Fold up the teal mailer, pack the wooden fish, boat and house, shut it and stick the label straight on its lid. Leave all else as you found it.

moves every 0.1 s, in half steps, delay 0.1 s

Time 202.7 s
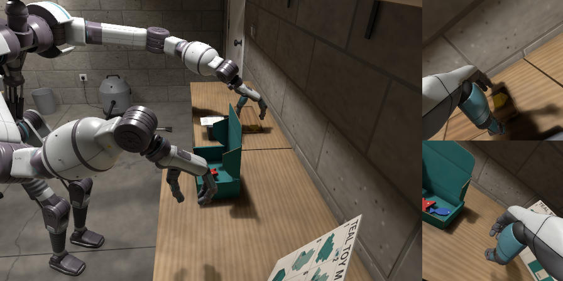C531 R490634405501600498600500510035t522530653i530586654m505585654e361622420 L549661575501600500400501491100t521502653i530382655m505382655e432585642

L500534497
L500534500
L502538501
L498534499
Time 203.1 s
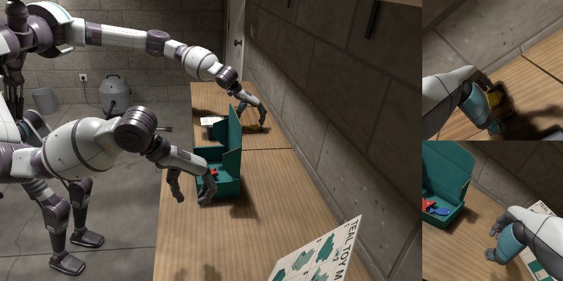C531 R490634405501600498600500510035t522530653i530586654m505585654e361622420 L549667574501600500400502491100t521502653i530382655m505382655e431588641

L491522498
L481510498
L476504499e496494519
L477500497
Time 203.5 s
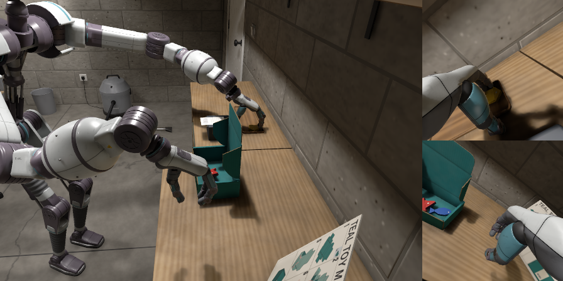C531 R490634405501600498600500510035t522530653i530586654m505585654e361622420 L548672574502600501400502491100t521502653i530382655m505382655e431590641

L486486499
L496472499
L501456498
L504452501
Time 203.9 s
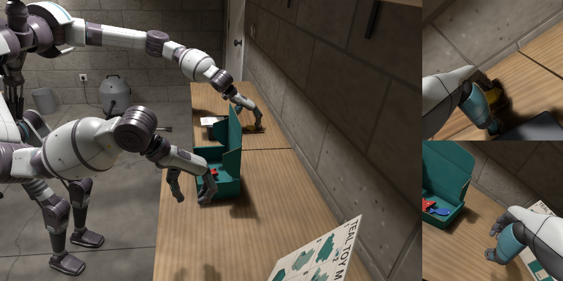C531 R490634405501600498600500510035t522530653i530586654m505585654e361622420 L544668574502600500400502491100t521502653i530382655m505382655e430587645

L504466501
hold
hold
hold
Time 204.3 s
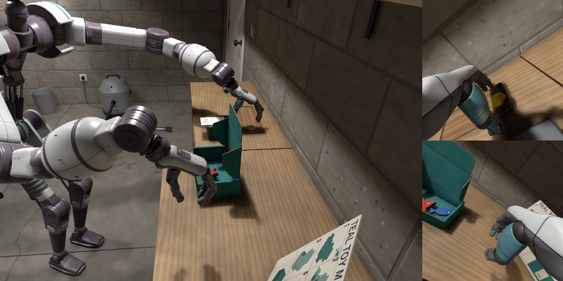C531 R490634405501600498600500510035t522530653i530586654m505585654e361622420 L545663574502600500400502491100t521502653i530382655m505382655e430586645

L502502501t500499500i500501500m500502500
L505502504t500495500i500505500m500505500
L508504503t500492500i500508500m500508500
L508504503t500490500i500510500m500510500
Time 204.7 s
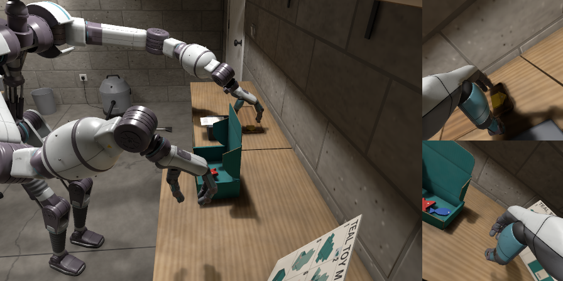C531 R490634405501600498600500510035t522530653i530586654m505585654e361622420 L546663574502600500400502491096t521500653i530384655m505384655e430586645

L508504503499500502500t500490500i500510500m500511500
L508504503t500490500i500511500m500511500
L508504503t500490500i500511500m500511500
L508504503t500491500i500505500m500505500
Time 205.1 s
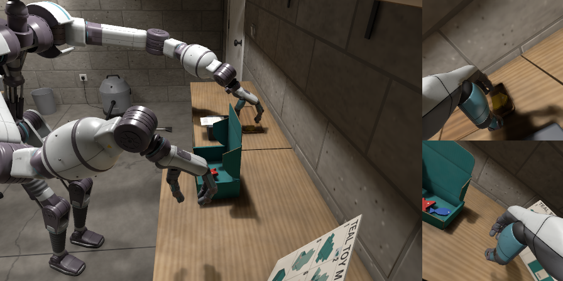C531 R490634405501600498600500510035t522530653i530586654m505585654e361622420 L547664575501600500400501491067t521486653i530399655m505399655e431587644

L508502503t500498500i500505500m500505500
L508502503t500498500
L508504503500498500500t500497500i500503500
L506504505i500502500
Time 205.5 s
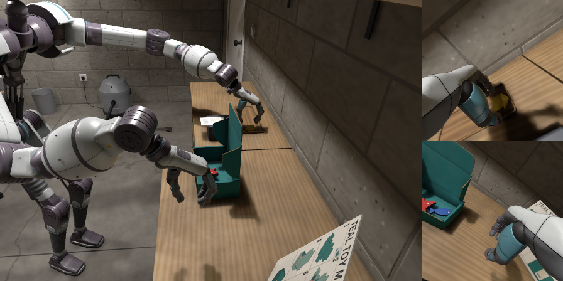C531 R490634405501600498600500510035t522530653i530586654m505585654e361622420 L549665575501600500400501491055t521481653i530405655m506405655e431587642

L506504505t500499500i500501500e504494495
L506502505t500499500
L508502503
L508506503499500502500
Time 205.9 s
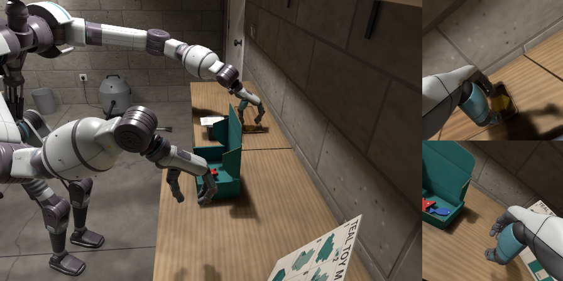C531 R490634405501600498600500510035t522530653i530586654m505585654e361622420 L550665576501600500400501490052t521479654i530406655m506406655e432586642

L506516502
L502528501
L500536500
L500534500
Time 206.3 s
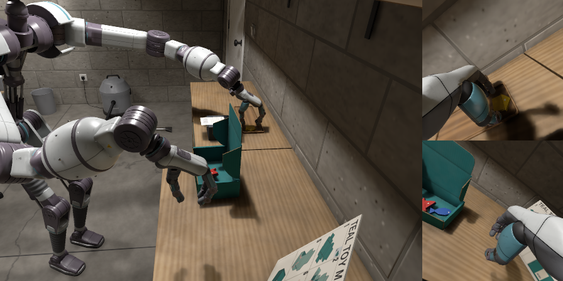C531 R490634405501600498600500510035t522530653i530586654m505585654e361622420 L551670577500600499400500490052t521478653i530406655m506406655e432589640

L500522500
hold
hold
hold
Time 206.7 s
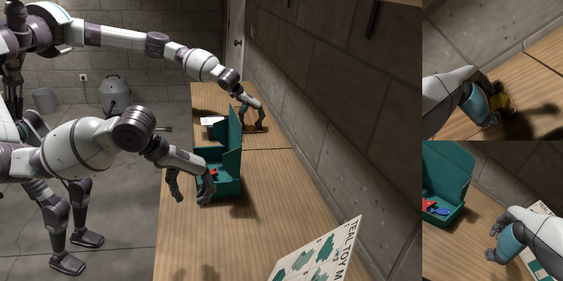C531 R489634405501600498600500510035t522530653i530586654m505585654e361622420 L551670576499600499400499490051t520477653i530406655m506406655e432590639

L503522502502500497500t502499500i500502500m500502500
L505522504t501500500i500501500m500501500
Lt502495500i500503500m500502500
Lt502491499i500505499m500502499
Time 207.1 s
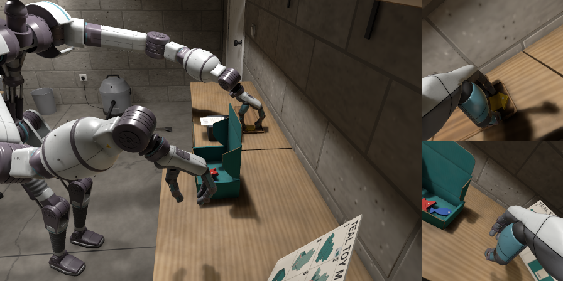C531 R489634405501600498600500510035t522530653i530586654m505585654e361622420 L551670576498600499400498491051t520479653i530407655m506407655e432590638

Lt502487499i500507499m500504499
Lt502486499i500506499
hold
Lt502487499i500503500m500502500
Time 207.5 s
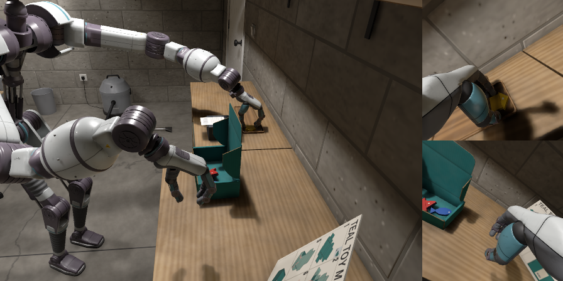C531 R489634405501600498600499510035t522530653i530586654m505585654e361622420 L551670576498600499400498491043t520476653i530415654m506411654e432590638

Lt501502501i500495501m500499501
L504506501i500495501
L506506502t501504501i500495501
L509506502i500496500
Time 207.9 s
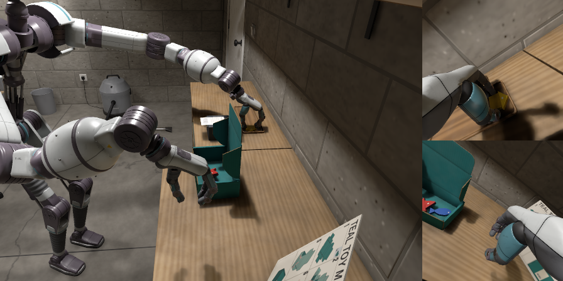C531 R490634405501600498600500510035t522530653i530586654m505585654e361622420 L552672577500600499400500490042t521473653i530411655m506410655e432590638

L509506502t500503500
L507506500i500499500
L507506500t500499499i500502500
L504504501
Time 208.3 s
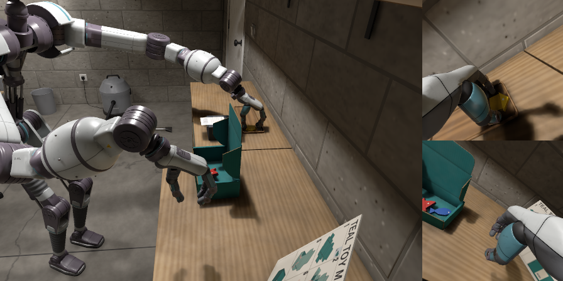C531 R490634405501600498600500510035t522530653i530586654m505585654e361622420 L553672577500600500400500490049t521478654i530408655m506410655e432590636

Lt501497499
Lt500496500i500501500m500501500
Lt500493499i500503499m500502499
Li500504499m500503499
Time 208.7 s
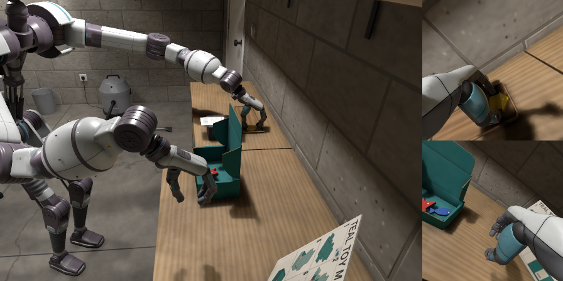C531 R490634405501600498600500510035t522530653i530586654m505585654e361622420 L554672577500600500400500490044t522475653i530410655m506410655e432590636

Lt500490499i500506499m500504499
Lt501491499i500506500
L500496500
L500484500t501491499i500508499m500503500
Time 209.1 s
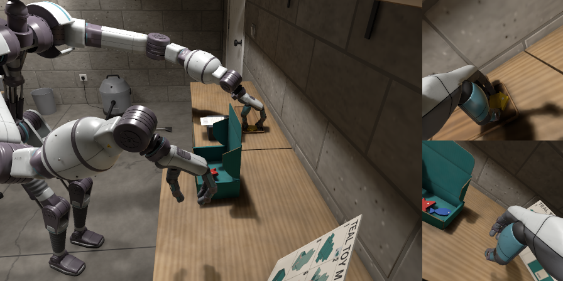C531 R490634405501600498600500510035t522530653i530586654m505585654e361622420 L554672577500600500400500490036t521470653i530412654m506414653e432590636

L500468500m500503500
L500452500t501491498i499510498m500503500e503472510
L500436500t501490498m500503500e503464512
L500422500e502460514
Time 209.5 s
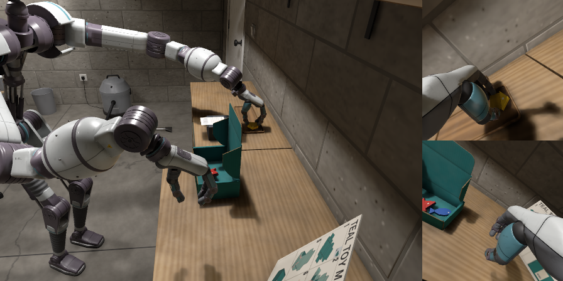C531 R490634405501600498600500510035t522530653i530586654m505585654e361622420 L554664577500600500400500490034t521469653i530412655m506418653e433585639

L499440502
L500470500
hold
hold
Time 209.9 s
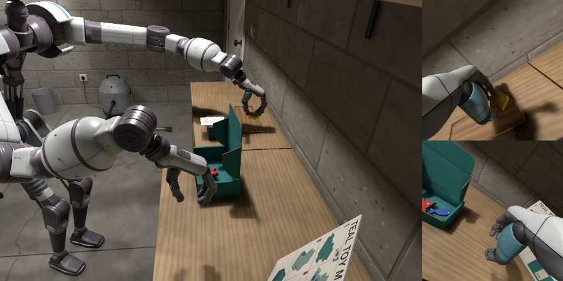C531 R490634405501600498600500510035t522530653i530586654m505585654e361622420 L554654577500600500400500490033t521469653i530412655m506419654e433582640

hold
hold
hold
L497498500
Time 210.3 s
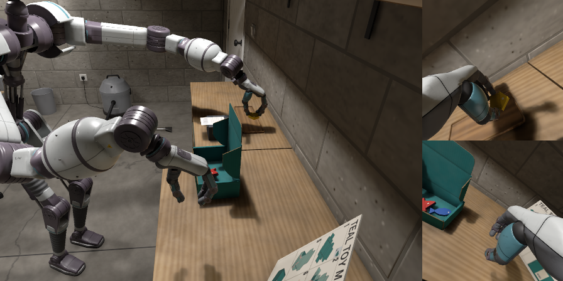C531 R490634405501600498600500510035t522530653i530586654m505585654e361622420 L554654577500600500400500490033t521469653i530412655m506419654e433582640

hold
hold
hold
L473470479501502498500
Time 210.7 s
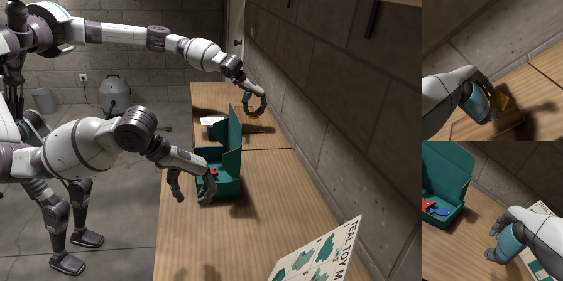C531 R490634405501600498600500510035t522530653i530586654m505585654e361622420 L554654577500600500400500490033t521469653i530412655m506419654e433582641

L446440459501504496500
L433420449499504494500
L431426448499504494500e493466532
L428444443499504494500e493470525
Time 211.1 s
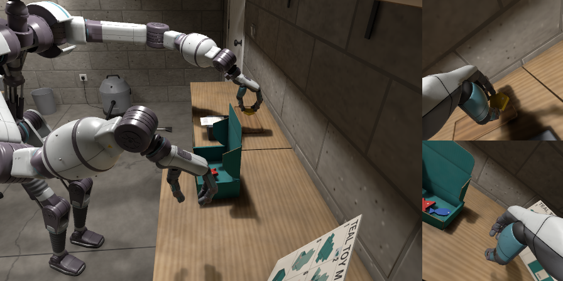C531 R490634405501600498600500510035t522530653i530586654m505585654e361622420 L543642569504600500400504492033t521469653i530412655m506419654e430576649

L421466438501504496500
L417486434501504496500
L412498431502504494500
L410504430500506493500e501502498
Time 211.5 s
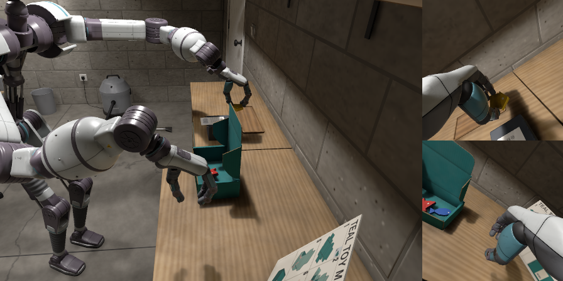C531 R490634405501600498600500510035t522530653i530586654m505585654e361622420 L529635558508600500400508495033t521469653i530412655m506419654e429574651

L410500430500506493500e503500492
L410500430499506494500e505502486
L409502428499504494500e509506479
L410502430500504493500e511506473
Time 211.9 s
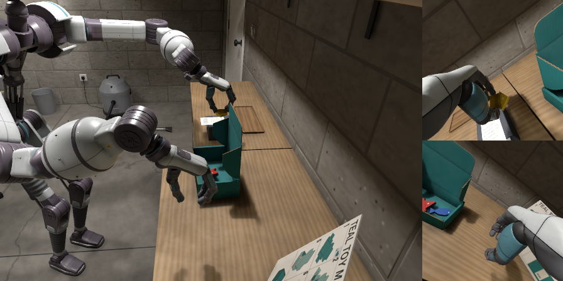C531 R490634405501600498600500510035t522530653i530586654m505585654e361622420 L509636542515599499401515499033t521469653i530412655m506419654e430575649

L410504430502506494500e513508467
L412506431502506494500e513512462
L412514431502506494500e514516455
L414518432500504493500e513518450
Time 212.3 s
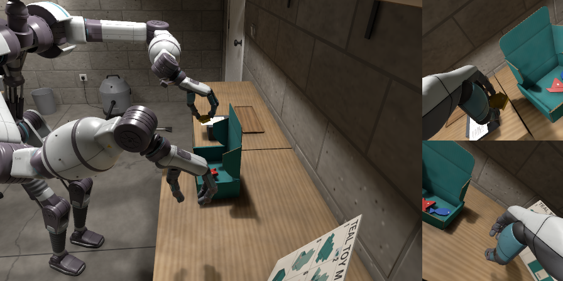C531 R490634405501600498600500510035t522530653i530586654m505585654e361622420 L492636529520598499402520502033t521469653i530412655m506419654e432577644

L422520428499506494500e513520442
L458520416501518498500e515512441
L504514402502530501500t503489498i500511498m500499500e516502439
L531506396500534503500e513496440
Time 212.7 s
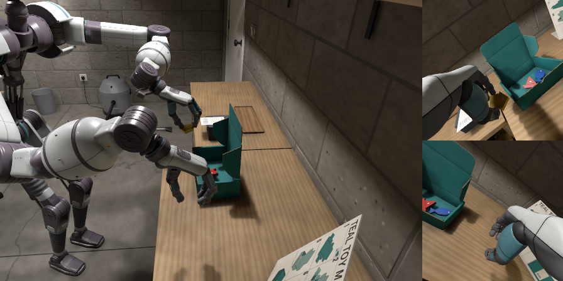C531 R490634405500600498600500510035t522530653i530586654m505585654e361622420 L478640513524597498403524509033t521469653i530412655m506419654e435580633

L535508394499536504500e510498440
L539510399499536504500t502490498m500501500e509500442
L544514408497536500500e505506446
L562530429495532496500e502518461
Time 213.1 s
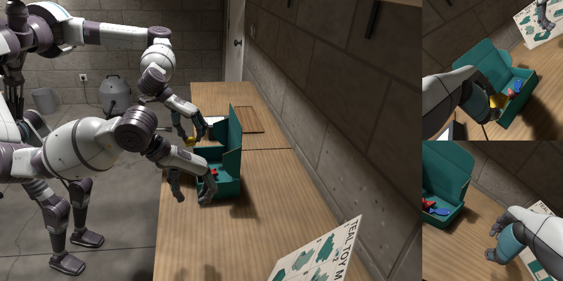C531 R490634405501600498600500510035t522530653i530586654m505585654e361622420 L485643489520598493409521536033t522469653i530412655m506419654e438580616

L579542449493528492500e500522470
L576564480499518502500e498526473
L561570499504508511500e499520472
L542564504503502512500e497518475
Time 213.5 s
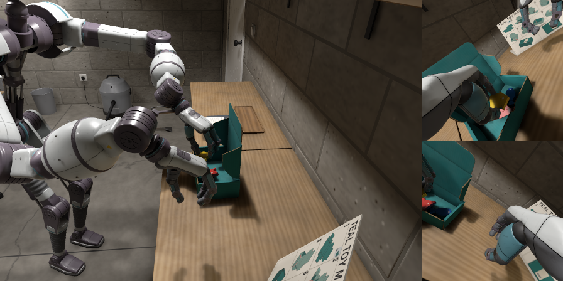C531 R490634405501600498600500510035t522530653i530586654m505585654e361622420 L499653480518598490416520550033t522469653i530413655m506419654e438583609

L524562505503500510500e497524480
L514554505504500505500e496522485
L506548505502500504500
L503530502
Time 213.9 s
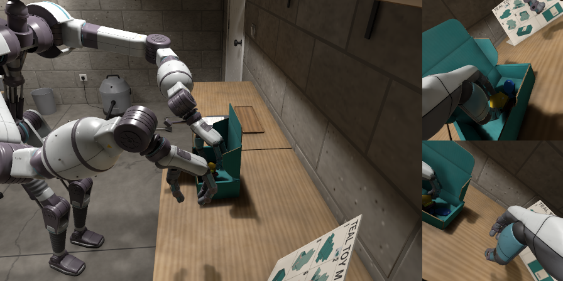C531 R490634405501600498600500510035t522530653i530586654m505585654e361622420 L503664480511599493415513551033t522469653i530413655m506419654e438587605

L502512501500500500500
Lt501489498m500501500
hold
R504504501503500500500t500497500i500502500m500503500 Lt501492499i500508499
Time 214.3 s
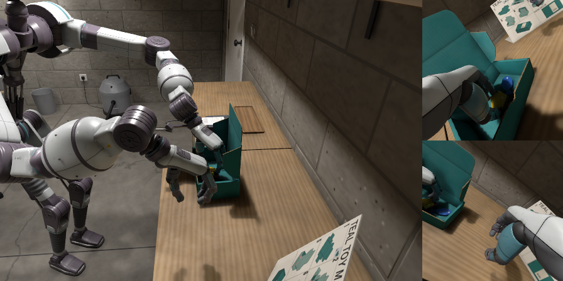C531 R490634405501600498600500510035t522530653i530586654m505585654e361622420 L503667480511599493415513551032t522469653i530413655m506420654e437589605

R520510520516502502500t500494500i500506500m500506500 Lt501497500i500503500
R537518538529502505500t500493500i500507500m500507500 Lt501500500i500499500m500499500
R547524548535504507500 Lt500501500m500498500
R548526549536504505500 L502504501t500501500i500499500
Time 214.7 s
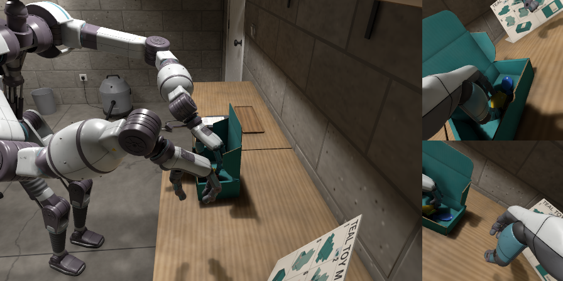C531 R494637411499599512600500509047t522524653i530592655m505592654e368621425 L503668480511599493415513551034t522470653i530411655m506420654e437589605

R545524549536504505500 L500478500498500499500t500501500m500498500
R544522548536504505500 L496452499498500496500t500503500i500498500m500496500
R543522550536504505500 L487434498496500492500t500508499i500494499m500491500e506470519
R544526551536504505500 L475430496494498488500t500506500i500495500m500490501e503472525
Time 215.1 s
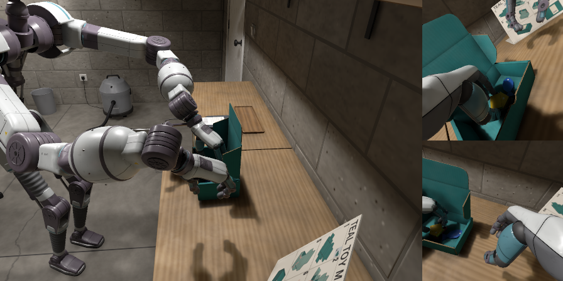C531 R504641422495592538600503507049t522523653i530593655m505593654e379616434 L503662480513599492415515551039t522472653i530409655m506416654e438586607

R544528551536504505500 L470426497492494487500i500499500e502478527
R542526554535504504500 L466424499493486490500e501480518
R520532570520504503500 L470432503496476495500e503478500
R498532582507502500500 L479438504499466502500e504476481
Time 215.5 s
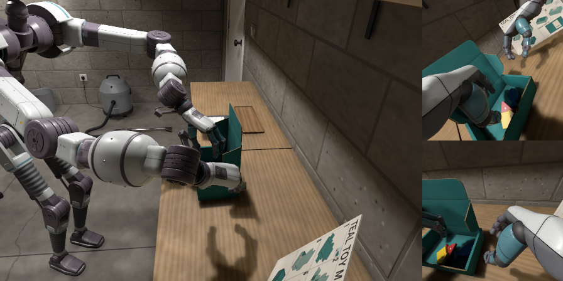C531 R512645433492581559600506506049t522523653i530593655m505593654e386610440 L498648480521597488414524546050t521478653i530406655m505407654e438582611

R489524557 L484442505502462504500e506474469
L485440506504462505500e505470464
L487440508504462505500e503468460
L488442509502460507500e501468458
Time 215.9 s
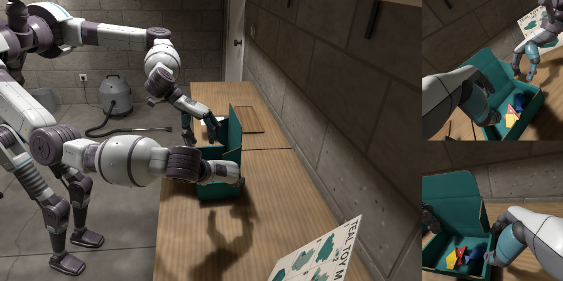C531 R511649444493579561600506505049t522523653i530593655m505593654e383620444 L494634482522597494405522520050t522478653i530407655m506407654e439576605

L487446508502460507500e502470454
L488442509504462505500
L501436506504468508500
R500498500 L519426504503476510500
